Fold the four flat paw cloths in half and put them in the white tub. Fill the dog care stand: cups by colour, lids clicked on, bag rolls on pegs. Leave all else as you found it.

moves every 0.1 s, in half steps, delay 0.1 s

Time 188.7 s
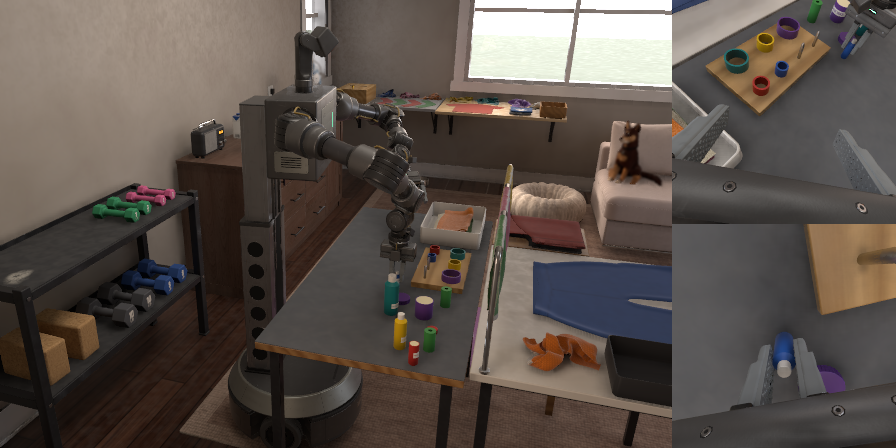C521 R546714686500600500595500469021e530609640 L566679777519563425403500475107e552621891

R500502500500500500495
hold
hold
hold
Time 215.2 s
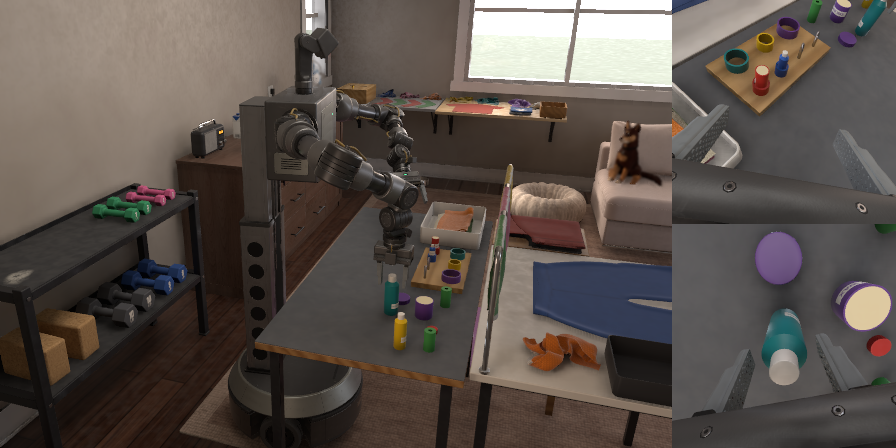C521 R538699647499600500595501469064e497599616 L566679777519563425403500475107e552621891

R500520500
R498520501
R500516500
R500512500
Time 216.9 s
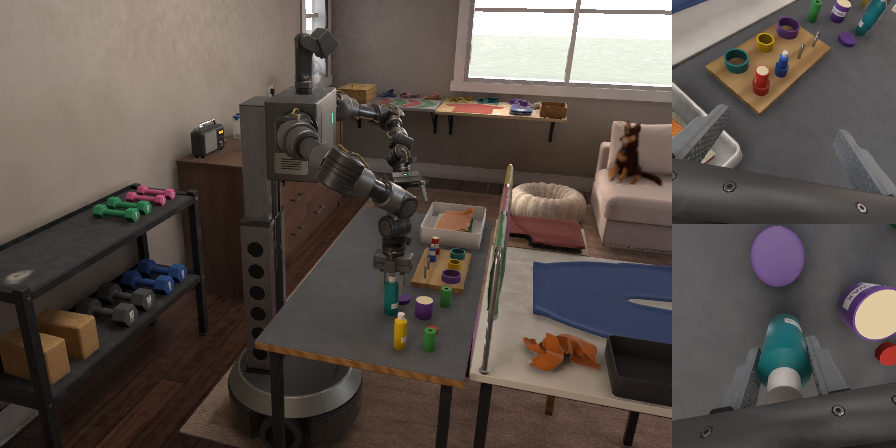C521 R538705647500600500595500469043e498603616 L566679777519563425403500475107e552621891

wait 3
R500490500
R500476500
R500462500
R501452502e491466496 Le501496502
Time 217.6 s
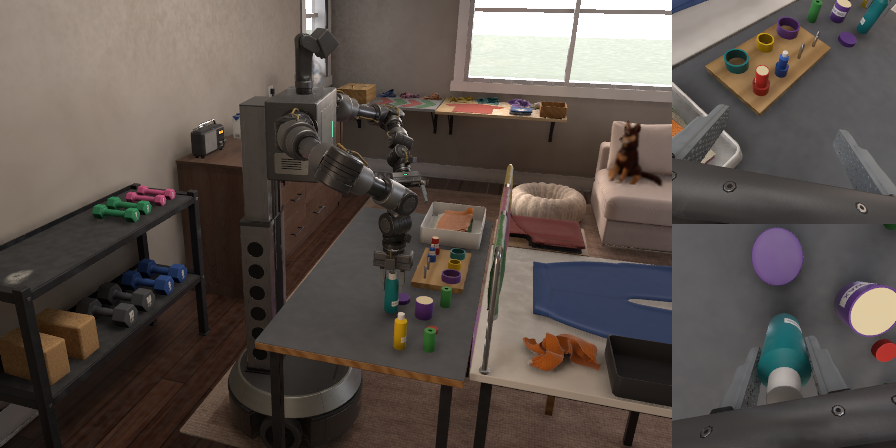C521 R538702647500600500595500469043e498601616 L566679777519563425403500475107e552621891

R508448510e501464502
R514446522e509464504
R523446533e522466511
R529448541e536466519
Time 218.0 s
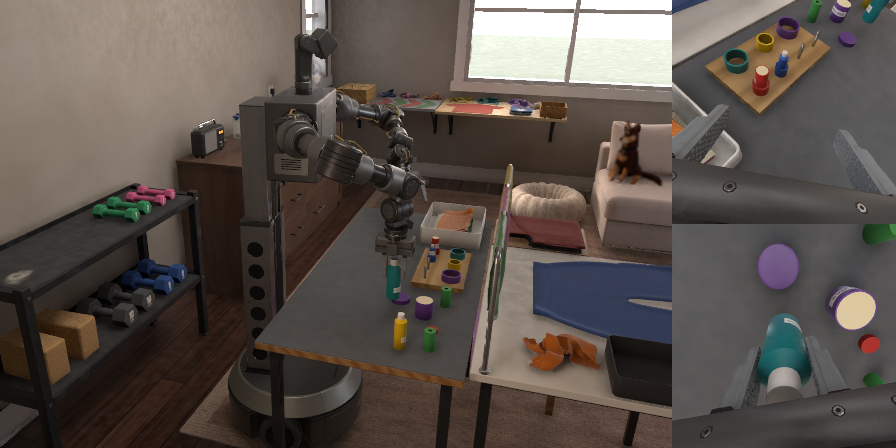C521 R540691649500600500595500469043e497596616 L566679777519563425403500475107e552622892

R539458550e548468526
R547470556
R558482564
R565490569
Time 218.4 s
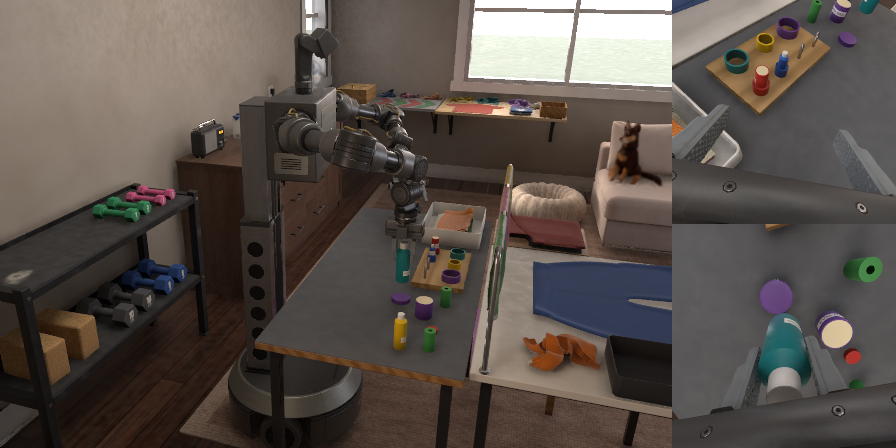C521 R549683660500600500595500469043e507590621 L566679777519563425403500475107e552622892

R567494573
R570492574
R567492573e570484566
R566492571e564482567
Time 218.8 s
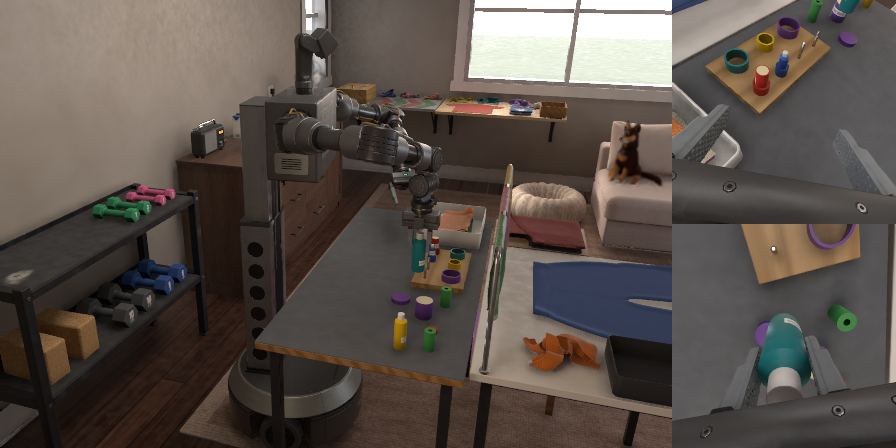C521 R563681675500600500595500469043e523589633 L566679777519563425403500475107e552622891

R563496573
R557498576
R555500579
R554502578
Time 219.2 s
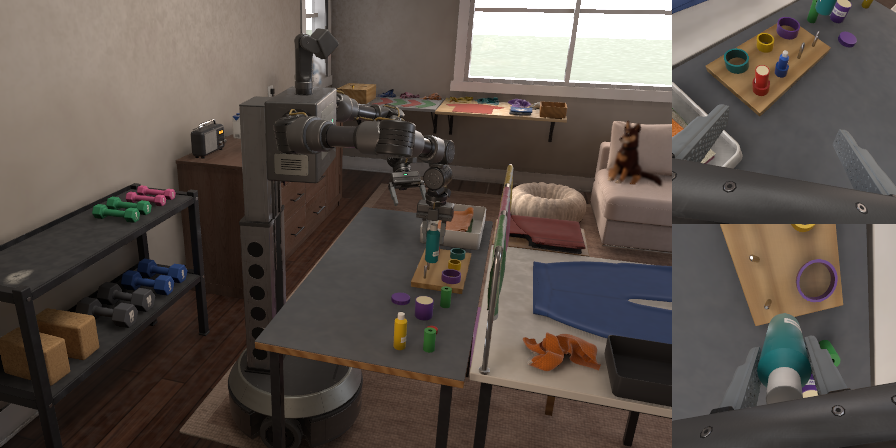C521 R575680690500600500595500469043e536588647 L566679777519563425403500475107e552622892

R554502578
R554502578
R552502579
R552502579e535496588
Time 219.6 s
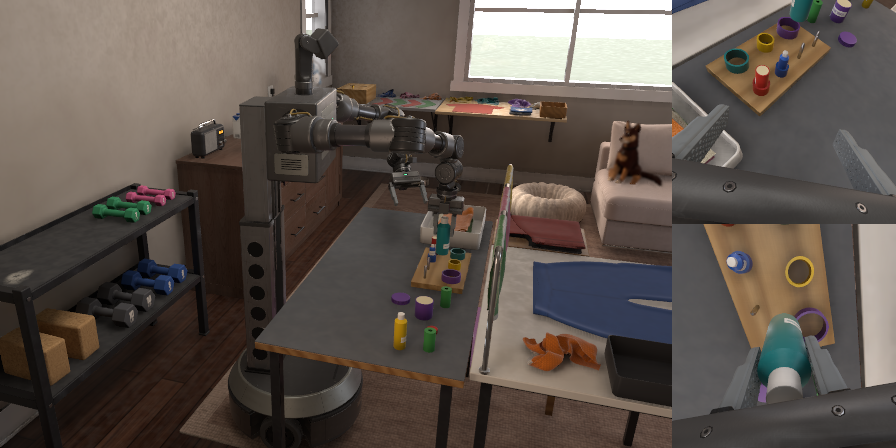C521 R586680706500600500595500469043e546590663 L566679777519563425403500475107e552622892

R552502579e530492593
R553502576
R554502578
R550504575
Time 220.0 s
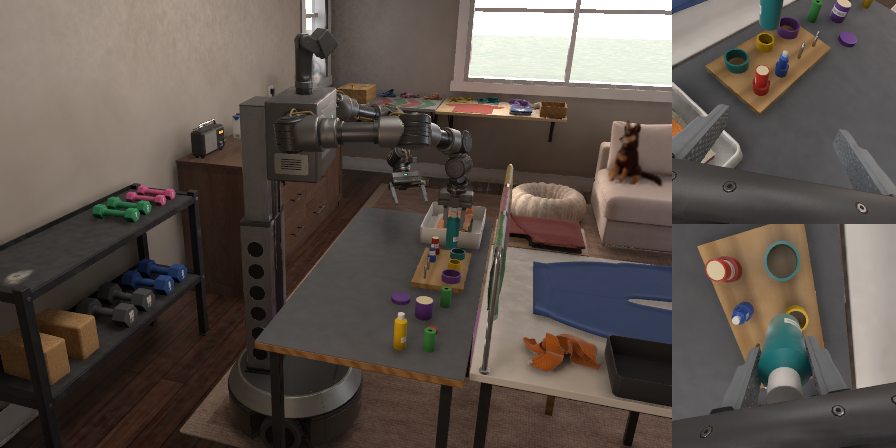C521 R597681722500600500595500469043e553591683 L566679777519563425403500475107e552622891

R538512566
R527520554
R519524542
R514526534
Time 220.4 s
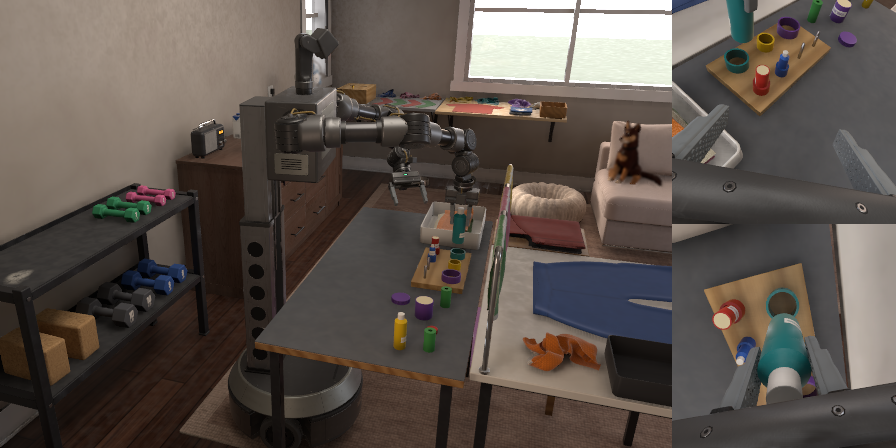C521 R605683735500600500595500469043e555595703 L566679778519563425403500475107e552622891

R507528521
R502526508
R500526500
R499524498
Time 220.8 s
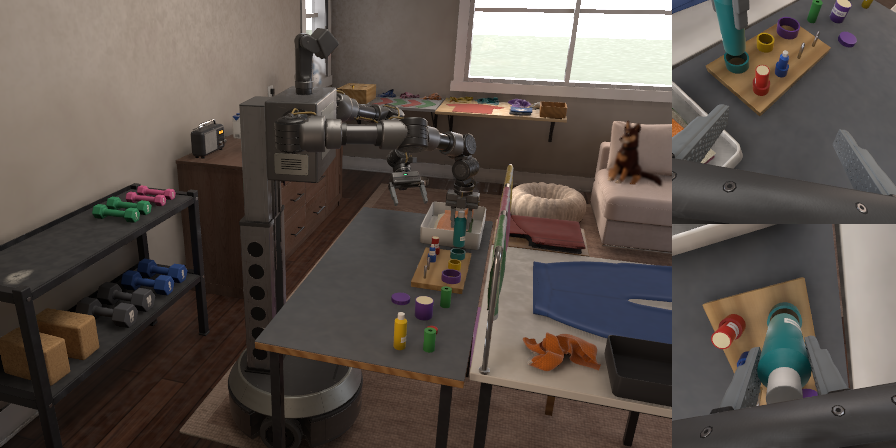C521 R606689739500600500595500469043e555600711 L566679778519563425403500475107e552622891

R499518498
R500514500
hold
R500504500
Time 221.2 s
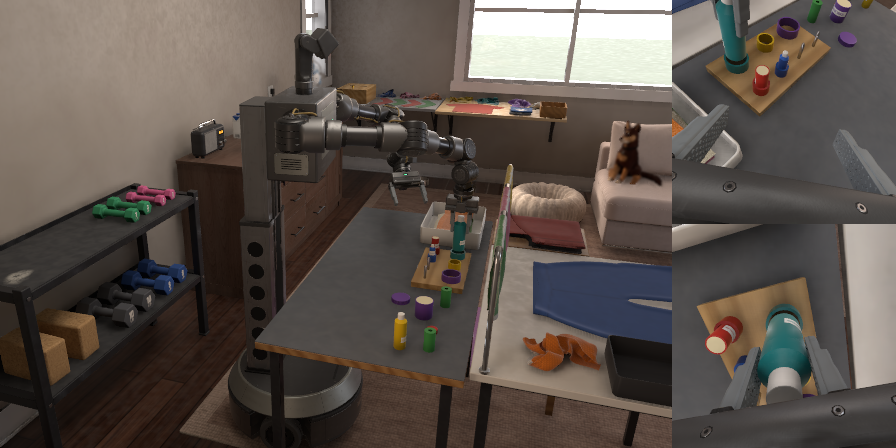C521 R606692739500600500595500469043e555602711 L566679777519563425403500475107e552622891

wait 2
R500502500
R500504500
R500506500
R500506500
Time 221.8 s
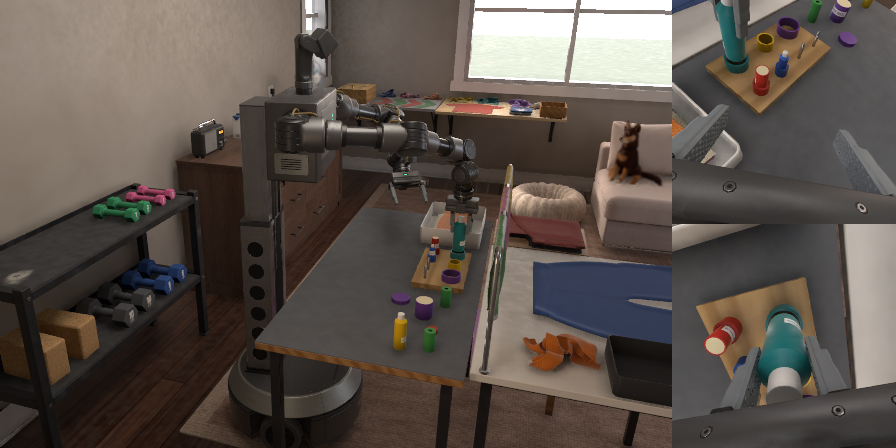C521 R606692739500600500595500469043e555603711 L566679777519563425403500475107e552622892

hold
R500504500
R500506500
R500508500
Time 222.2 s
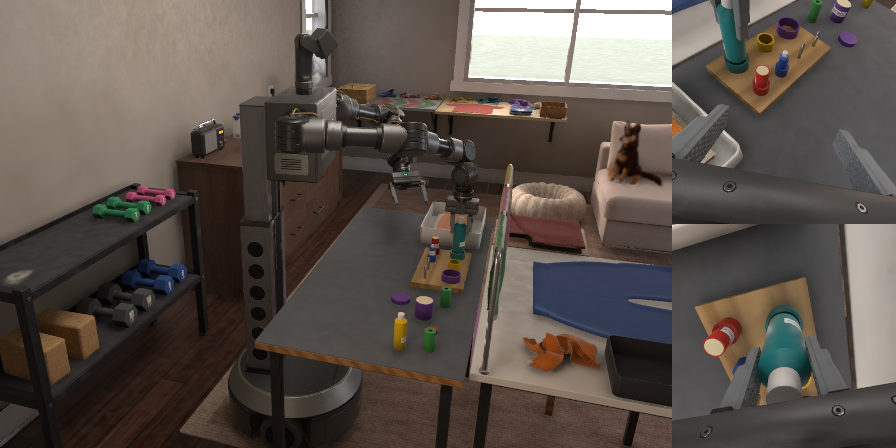C521 R606693739500600500595500469043e555604712 L566679777519563425403500475107e552622892

R500510500
R498508501
R498506501
hold
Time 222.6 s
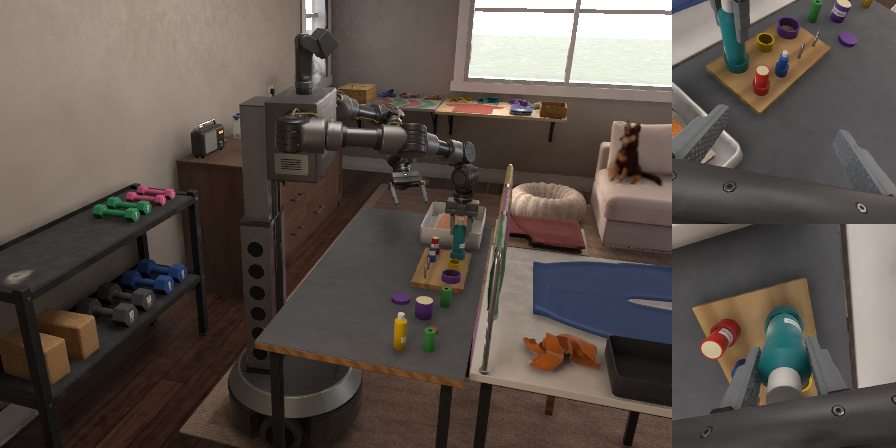C521 R606695739500600500595500469043e554605712 L566679777519563425403500475107e552622892

hold
hold
R500504500
R500506500
R500510500
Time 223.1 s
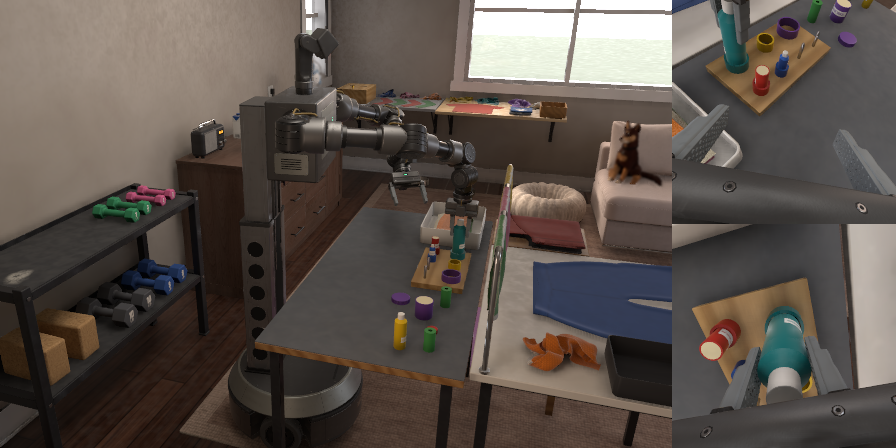C521 R606696739500600500595500469043e554605712 L566679777519563425403500475107e552622892

R500510500
R500512500
R502512499
R500512500
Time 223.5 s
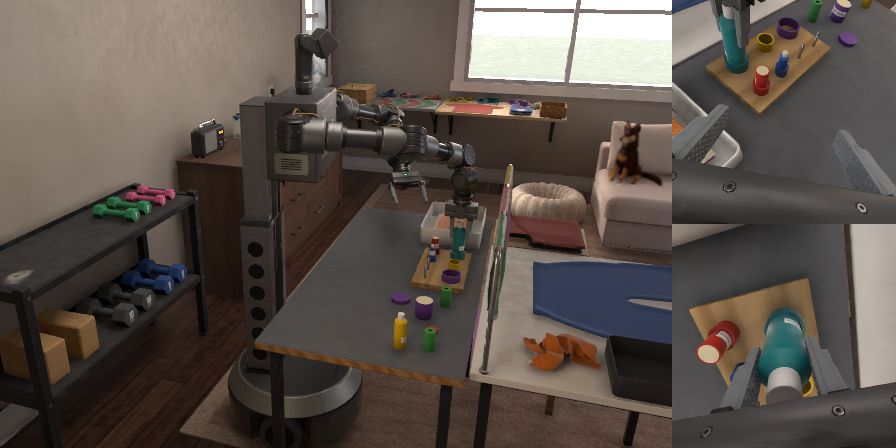C521 R606698739500600500595500469043e554607713 L566679777519563425403500475107e552622892

R500512500
R499510498
R499508498
hold
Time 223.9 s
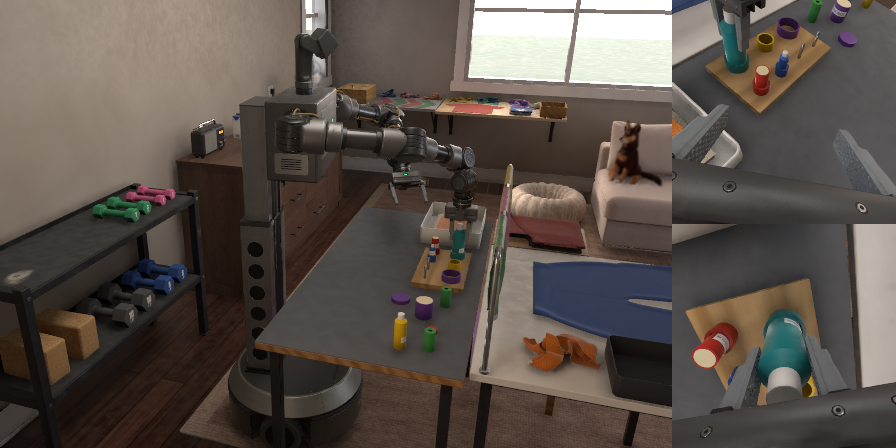C521 R606700739500600500595500469043e554608713 L566679777519563425403500475107e552622892

R500504500
hold
hold
R500504500500500500523
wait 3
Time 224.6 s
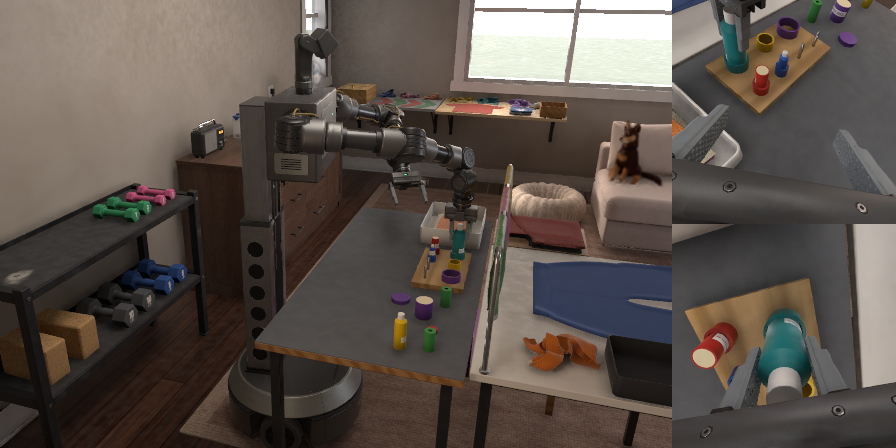C521 R606700739500600500595500469046e554608713 L566679777519563425403500475107e552622892

hold
hold
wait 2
R502488499
R500476496500500500503
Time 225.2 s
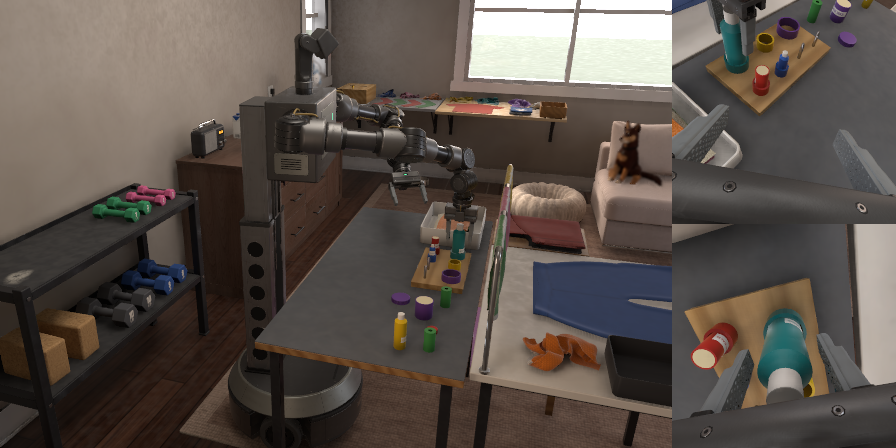C521 R606700739500600500595500469066e554609713 L566679777519563425403500475107e552622892

R498462492
R494458485
R489454463
R481458440e500444413
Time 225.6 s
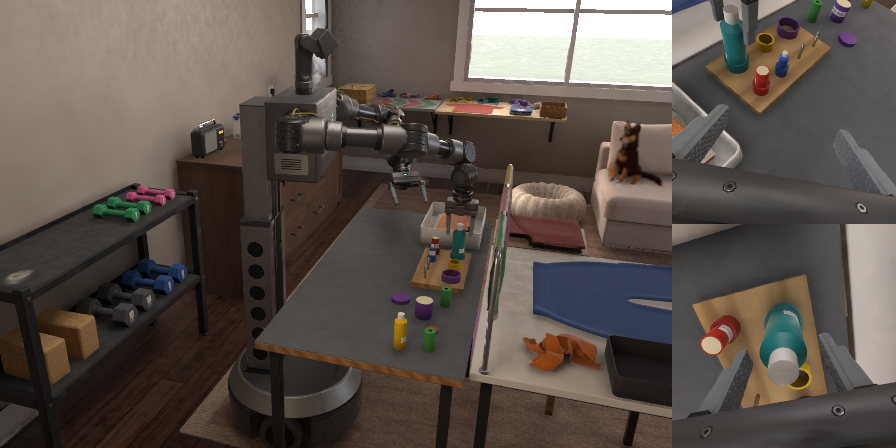C521 R605693737500600500595500469069e555603709 L566679777519563425403500475107e552622892

R473462421
R467470418
R460484410501500502497
R454496404
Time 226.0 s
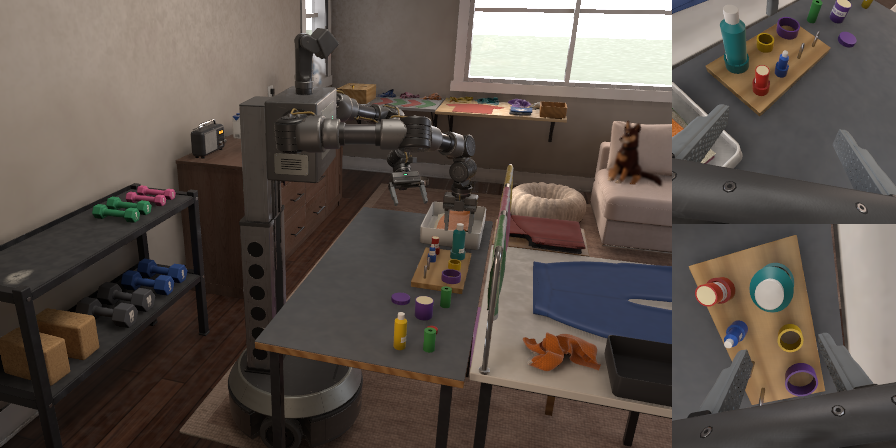C521 R600685723501600500595499469069e554594689 L566679777519563425403500475107e552622892

R450500400
R450500400
R450500400
R450500400500500500497e451482406
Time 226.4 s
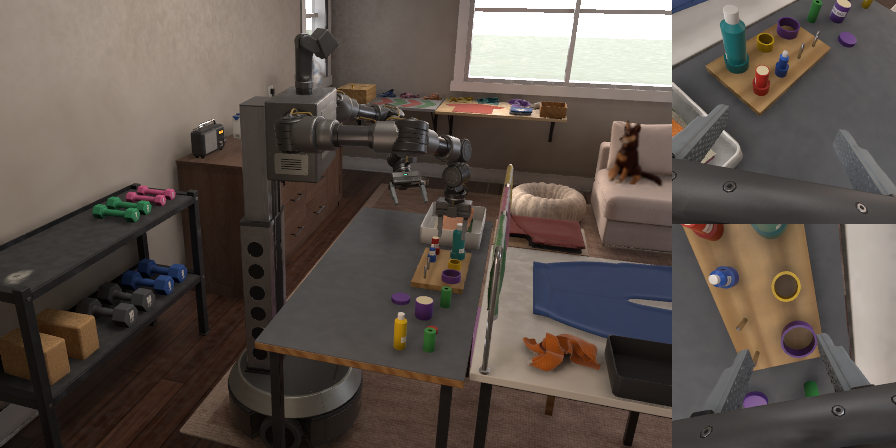C521 R591684703500600500595500469066e548592667 L566679777519563425403500475107e552622892

R450500400e446482409
R450500400e443482417
R450502400
R452502401
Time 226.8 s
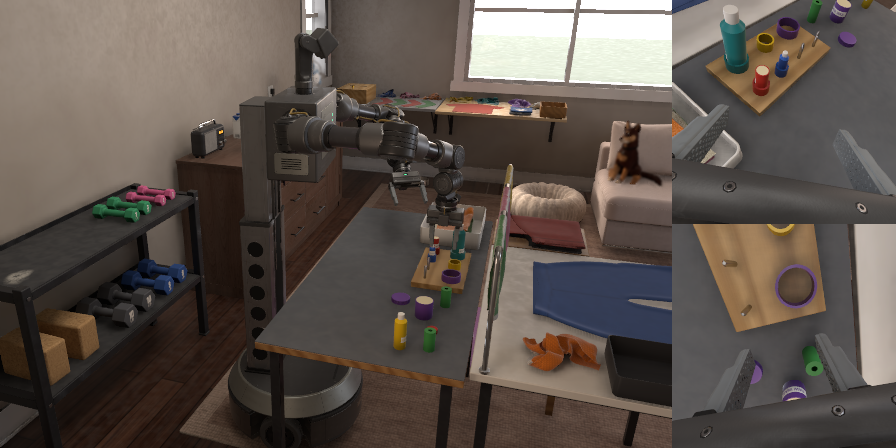C521 R580683682500600500595500469063e537590648 L566679777519563425403500475107e552622892

R452502399
R450504400498500501497
R451506402e431490440
R452508399e432492446
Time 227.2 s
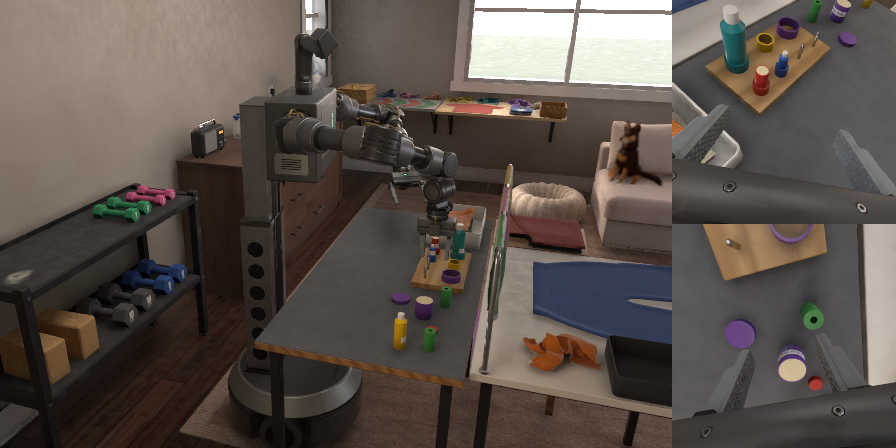C521 R571683662500600500595500469063e523590633 L566679777519563425403500475107e552622892

R452506401e429494450
R452506399e429498454
R452506399e430496459
R452506399
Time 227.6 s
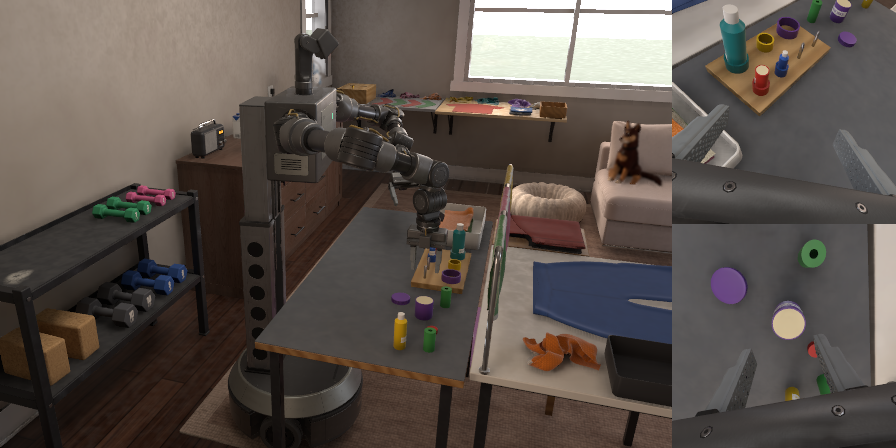C521 R561684641500600500595500469060e509590622 L566679777519563425403500475107e552622892

R452506401
R452506399
R452506401
R453506402500502500500
